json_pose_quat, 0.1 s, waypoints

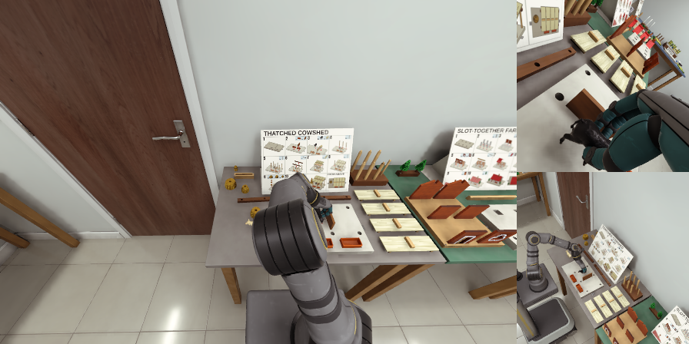R 414 -83 78, 2 -3 -100, 0 -100 3, 17, tips 13 25 104, 20 55 105, 5 55 105. Base. Camera 23 157 661, 74 -2 -68, -2 -100 0
{"arm": {"position": [0.414, -0.083, 0.078], "rotation": [0.016, 1.000, -0.001, 0.012], "gripper": 0.017, "thumb": [0.013, 0.025, 0.104], "index": [0.020, 0.055, 0.105], "middle": [0.005, 0.055, 0.105]}, "base": [0.000, 0.000, 0.000]}

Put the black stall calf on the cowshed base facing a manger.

{"arm": {"position": [0.414, -0.081, 0.070], "rotation": [0.031, 0.999, -0.001, 0.027], "gripper": 0.002, "thumb": [0.014, 0.037, 0.101], "index": [0.019, 0.050, 0.103], "middle": [0.005, 0.049, 0.103]}}
